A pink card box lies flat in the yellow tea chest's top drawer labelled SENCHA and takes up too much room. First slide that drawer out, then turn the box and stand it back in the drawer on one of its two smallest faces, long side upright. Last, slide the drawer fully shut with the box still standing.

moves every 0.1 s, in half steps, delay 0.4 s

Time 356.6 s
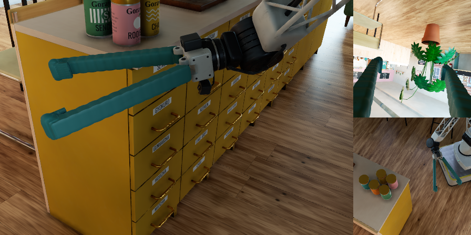C532 R440589406405521479522503403190e587478348

hold
R505502506503502500500
R513504515506502500500
R526508525510504502500
R535512538515508502500
R547516552521510500500
R559520565526512498500
R568524571528512498500
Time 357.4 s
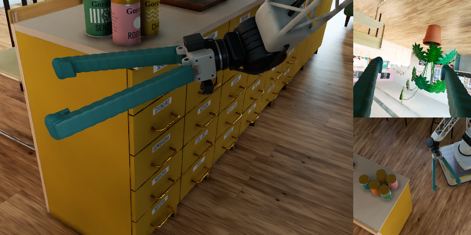C532 R442590408404521481521506402190e587478348

R570524574533514497500
R572524578534514496500
R573526577533514494500
R572528578531514493500
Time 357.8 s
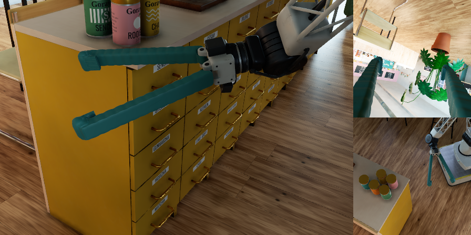C532 R453594420403523491514522404190e591478347

R570526577533512492500
R572526578533512489500
R572526578533512489488
R572526578533512486500
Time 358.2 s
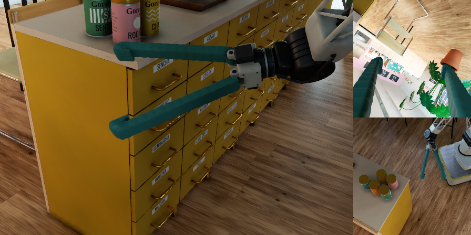C532 R469599436403525505506544411190e596477348

R572528578533512486476
R572526578533510486500
R572528578532510484466
R572526578530510483500
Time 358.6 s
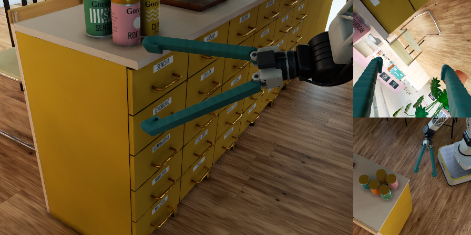C532 R484605452406528518504564424190e599478350

R572528578532508482470
R572528578532508482500
R572528578531508480476
R570526577531506477500
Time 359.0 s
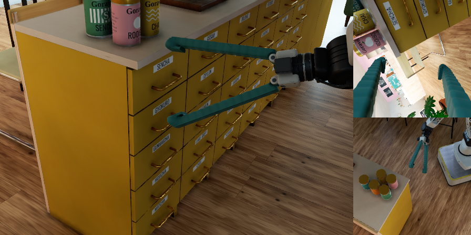C532 R500610468410531531507580440168e602479354

R569528575531506477500
R562524568526506481500
R551520556522504483500
R538514544516504485500
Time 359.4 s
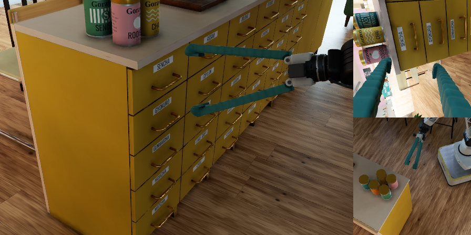C532 R515616484415534541516590460132e606480360

R526510531512504489500
R516506518507502493500
hold
hold
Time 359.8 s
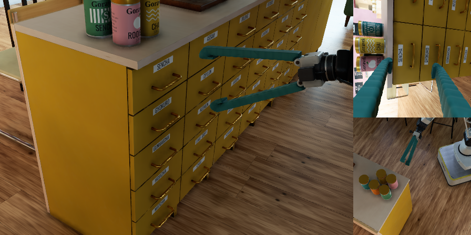C532 R528621497420536548528593476130e609482366

hold
R499500501500502500460
R488504505500502500460
R477510510500500500460
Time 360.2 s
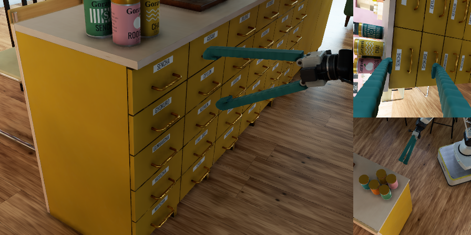C532 R531622500422537550531593480130e610482367

R464516520
R449520527500500500460
R433528534500498500460
R423532540501498501460
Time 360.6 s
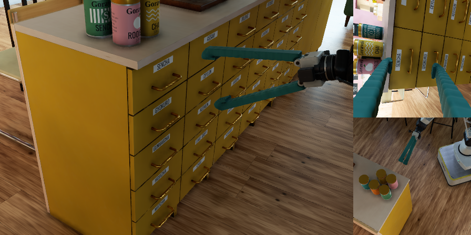C532 R529623501422537551531593479130e609482367

R420534543501500501460
R423532540501500501460
R438528535501500501460
R452524530500502500466
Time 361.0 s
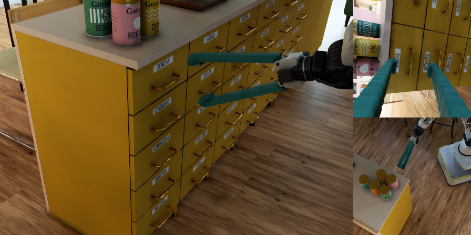C532 R517627508422538550532593480099e605485375

R465516524
R475510514501500501500
R487506506
hold
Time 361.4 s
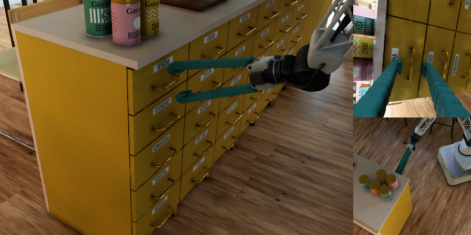C532 R503634516422538549532593480063e597490387

R500498500
R501500501500500500460
R500500500500500500460
R500500500500500500460
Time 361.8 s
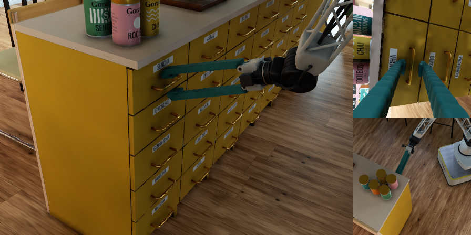C532 R498636519422537550532593480042e593493392

hold
R500498500500500500460
hold
hold
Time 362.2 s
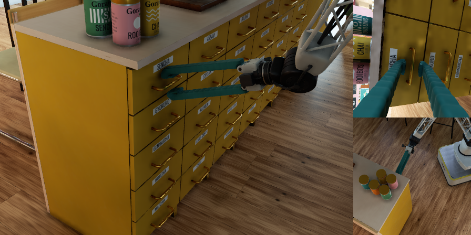C532 R498636519422537550531593480042e593493392

hold
hold
hold
hold
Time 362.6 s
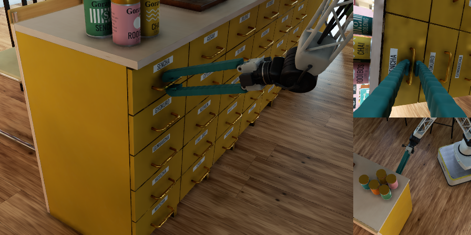C532 R498636519422537550532593480012e593493392

hold
hold
hold
hold
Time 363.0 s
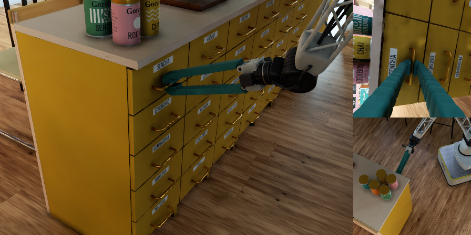C532 R498636519422537550532593480006e593493392

hold
hold
R501496499
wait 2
R510496493
R520496487
R535496479
R547496471
R563496462
R574496454
R583496448
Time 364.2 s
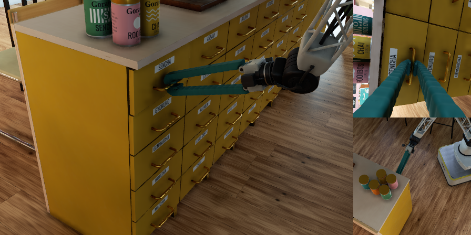C532 R500636518422537550532593480006e594493391

R590496445
R595496443
R595496443
R593496442
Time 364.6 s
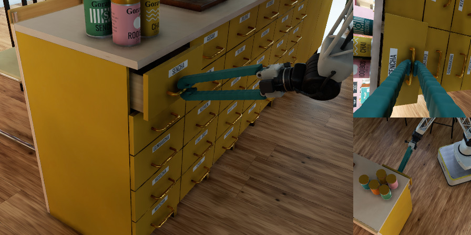C532 R512636510421537550531593481006e601490387

R593496442
R593496442
R593496442
R586496446
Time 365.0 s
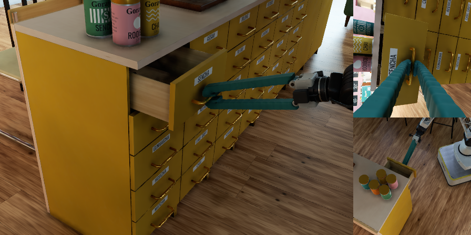C532 R531636498421536549531593481006e611487381

R577496451
R566496459
R552496466
R538496476
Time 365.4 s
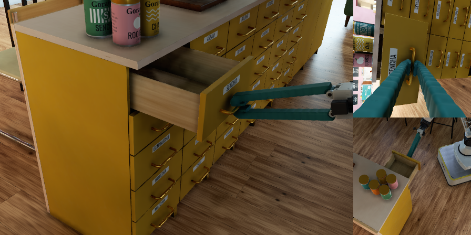C532 R551636486421536549531593481006e621485374

R525496483
R513496491
hold
hold
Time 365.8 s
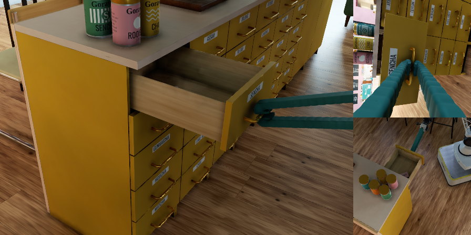C532 R565636477421537549531593481006e628484369

R500496497500502500529
hold
hold
hold
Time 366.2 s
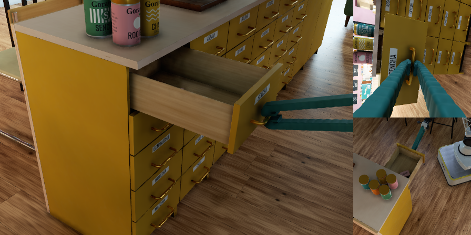C532 R568636475421537549532593480006e629484367

hold
hold
hold
hold
R500500500500500500504
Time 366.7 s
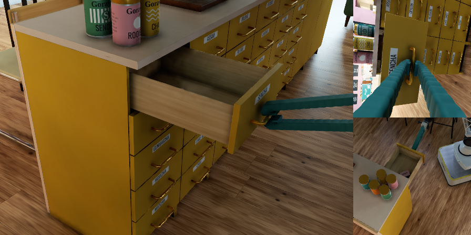C532 R568636474421537549531593480013e629483366

R509494495
R519488488500500497510
R529470481503498494500
R529452479506494492504
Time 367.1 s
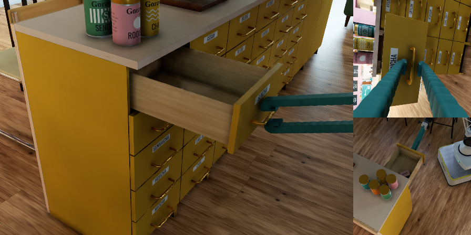C532 R568636474422537550531593480035e629483366

R519432482509488483500
R503420489514484477500
R492418494515480472500
R486426499513478472503
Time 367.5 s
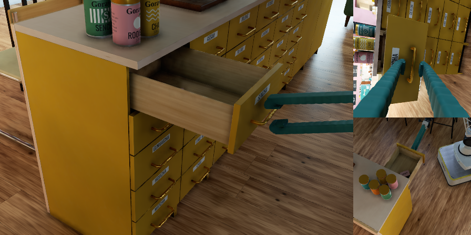C532 R572633472422538550533592481045e628481360

R476432503513478472500
R470438506513478472500
R464446508513478472500
R460454512511478474500
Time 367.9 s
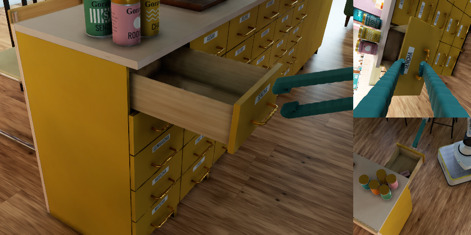C532 R573617469423546545549587493047e619476340

R453460516510478475500
R447466519510476475504
R440474520510476475500
R435482524510476475505
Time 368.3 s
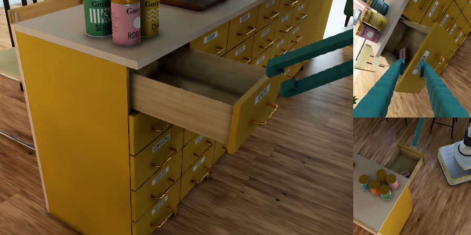C532 R567604470428560536567574509050e612474327

R431488528511478476500
R428494528509478478500
R425502528509478478500
R422510531509478478503
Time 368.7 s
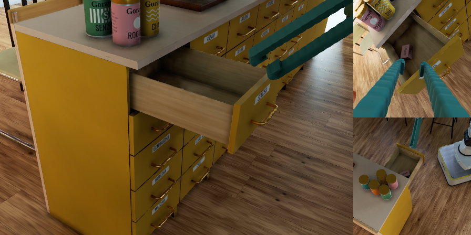C532 R557597474437573528578558526050e609474326

R419516530511480476500
R418520532512480478500
R416528533512480478500
R416536533511480476500
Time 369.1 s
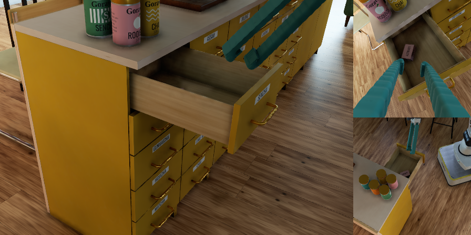C532 R542596480449583522582539542055e605475333

R422540531512482478500
R432536527512486481503
R450528519509490486500
R465524513506492492500
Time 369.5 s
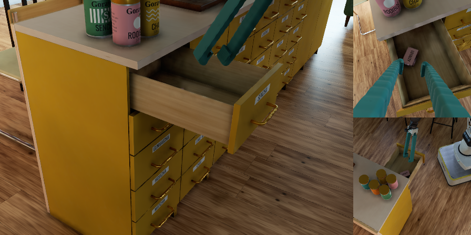C532 R524600488463590521580520556058e598477345

R481514506506494497500
hold
R499500501501500501500
hold
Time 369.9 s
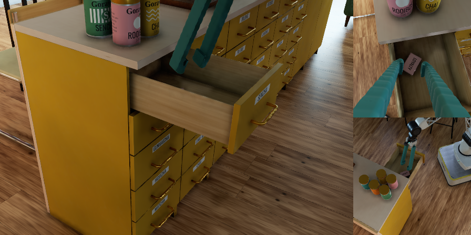C532 R510608493476594524575503566060e588480355

hold
hold
hold
hold
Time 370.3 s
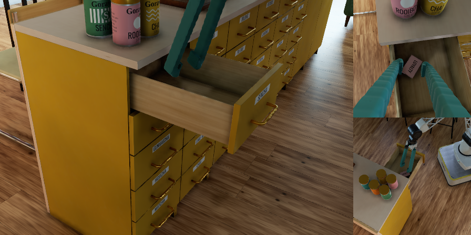C532 R507610494477594525574500567061e586480355

hold
R501500499
R501502499
hold
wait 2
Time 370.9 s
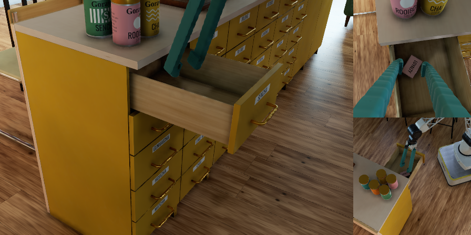C532 R507610494477594525574500567061e586480355

R500510503500500500493
R495520507500500500478
R491536511
R488544514500500500462
R488552516
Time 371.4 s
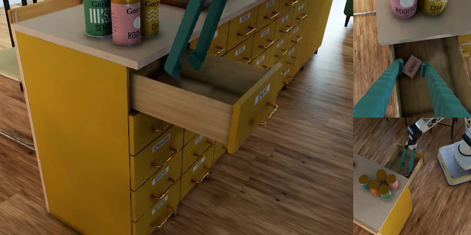C532 R508610494477594525574500567061e586480355

R486552518501500501471
R489546515
R492536510
R495528507
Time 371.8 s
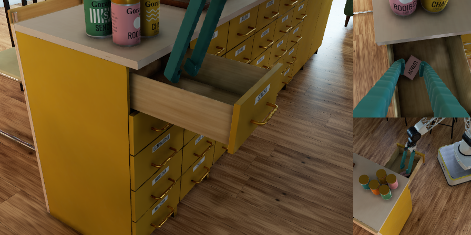C532 R506617496477594525574500567044e584481359

R495524507
R497520503
R497518503
R499510501
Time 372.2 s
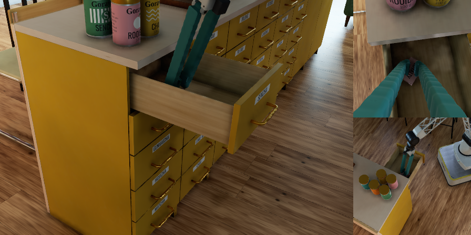C532 R504627499477594525574500567015e581483365

hold
R508506506
R519506509
R536506516
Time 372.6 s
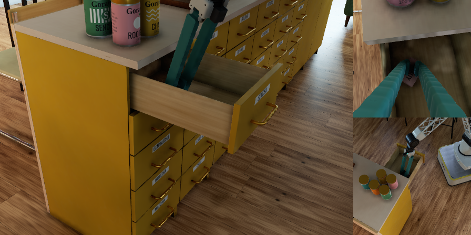C532 R503631500476594525574500567015e580484367

R547506522
R551506524
R551506524
R542506519500500497500
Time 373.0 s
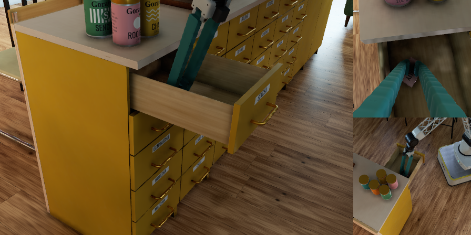C532 R505631501476594525574500568015e581484367

R531506513
R515506505
R507506502
hold
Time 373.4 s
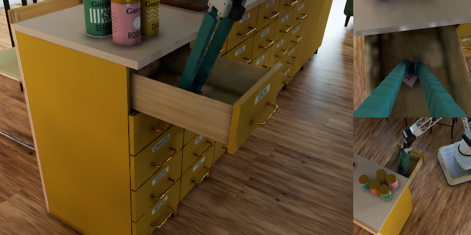C532 R516631506476594525574501568014e584484368

hold
R501496499
R503484497500504500515
R503478489501510501500
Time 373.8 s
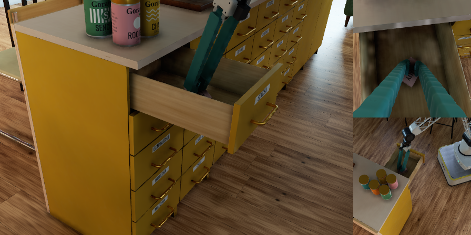C532 R518631507477594525574500568015e585484369

R505478479503518500535
R508484471503526500500
R511486465506530500540
R514486462507532502540
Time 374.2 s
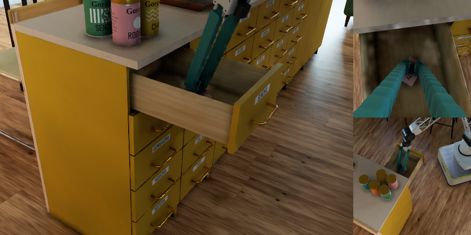C532 R519629507477594526575500566015e585484368

R513486464507532505540
R513490469507528505537
R510490475506522503534
R508494482503516503500
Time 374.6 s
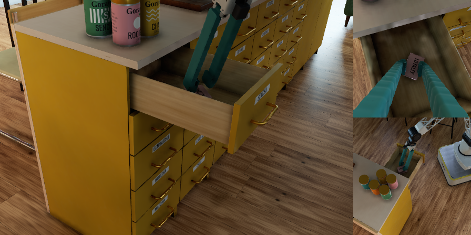C532 R521626500482593533586499550043e587481358

R506496489503510503500
R503498494
R500498497500502500500
hold
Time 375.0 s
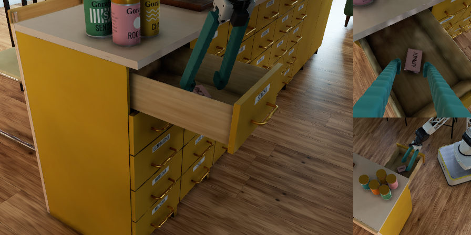C532 R523624494486590541594499533079e590478346

hold
R500512506
R499524511
R498540518
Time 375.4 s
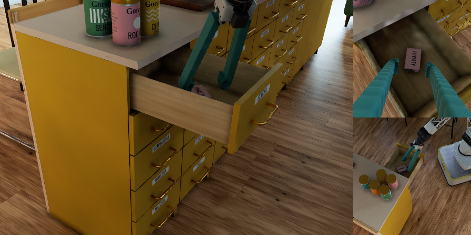C532 R523623493487590542595500530090e591477344

R495548521
R493550522
R493544520
R495534515
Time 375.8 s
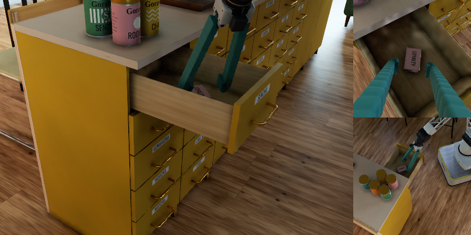C532 R523627495487590542595500530090e590477346

R497524511
R498514507
hold
hold
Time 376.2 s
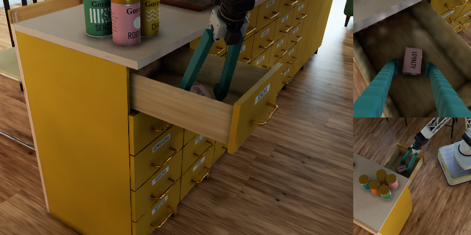C532 R522637499487590542595500530090e586480354

R500498500500500500462
hold
hold
hold
hold
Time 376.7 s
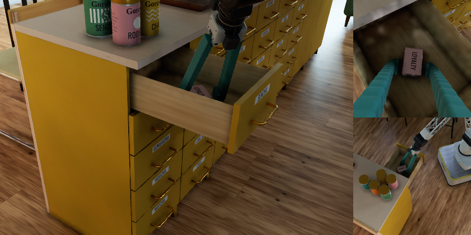C532 R522639500487590542595500530090e585480356

hold
hold
hold
hold
hold
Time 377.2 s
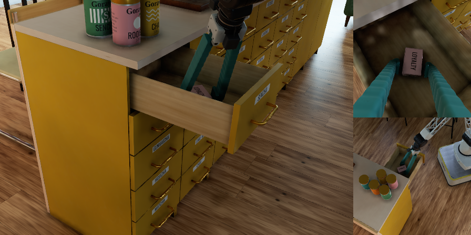C532 R522639500487590542595500530077e585480356

hold
R501500499500500500490
hold
hold
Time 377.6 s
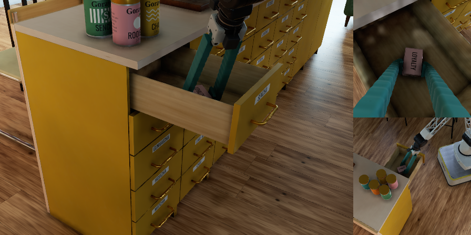C532 R522639500487590542595500530059e585480356

hold
hold
hold
R499488501
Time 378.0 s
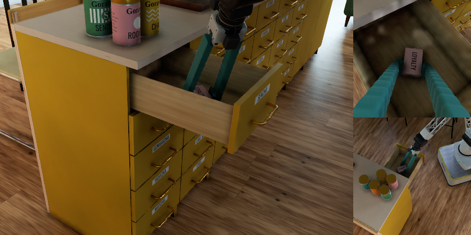C532 R522639500487590542595500530059e585480356

R500474503499502501500
R499462501494508503500
R499460499488512505500
R497466500484518509500
R496474501481524512500
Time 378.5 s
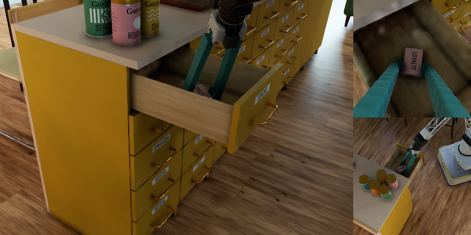C532 R521638500487590542596500530059e585480356

R494480500478526515500
R492480497478526515500
R492482494477524516500
R492482494475524514500
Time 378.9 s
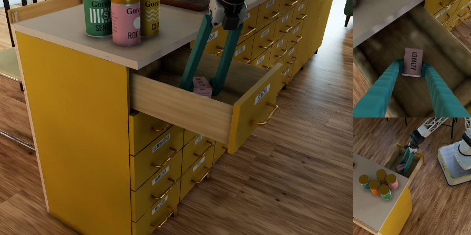C532 R521630500487593535598507519059e586480357

R492482494474524516500
R492486494474524516500
R490486492474522516500
R492486494474522516500
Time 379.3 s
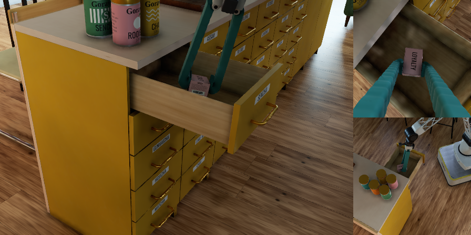C532 R520626499482596522598519498059e585482363

R492488494472522517500
R492490491472522517500
R492490491472520517500
R492490494472520517500
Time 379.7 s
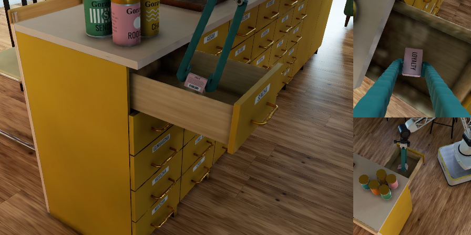C532 R518623498474596507593527477059e586485372

R493490493471520516500
R493492493470518517500
R493492493470518517500
R495494494470518517500
